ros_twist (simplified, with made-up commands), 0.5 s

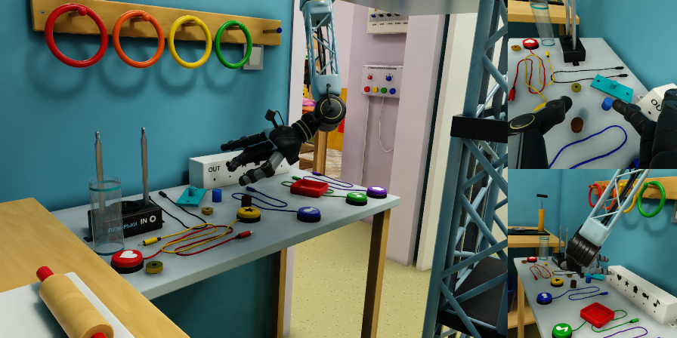R 492 43 92, 46 71 -53, 87 -48 10, 69, tips 0 -47 176, 30 119 162, 0 45 178, -30 124 157. Camera -216 812 370, 63 -73 -25, -75 -66 3

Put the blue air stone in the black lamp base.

twist: {linear: {x: 0.084, y: 0.022, z: -0.014}, angular: {x: 0.00, y: 0.00, z: -1.15}}
gripper: {position: 0.070}
thumb: {thumb_x: 0.000, thumb_y: 0.000, thumb_z: 0.000}
index: {index_x: 0.000, index_y: 0.008, index_z: -0.005}
middle: {middle_x: 0.000, middle_y: 0.000, middle_z: 0.000}
ring: {ring_x: 0.000, ring_y: 0.000, ring_z: 0.000}
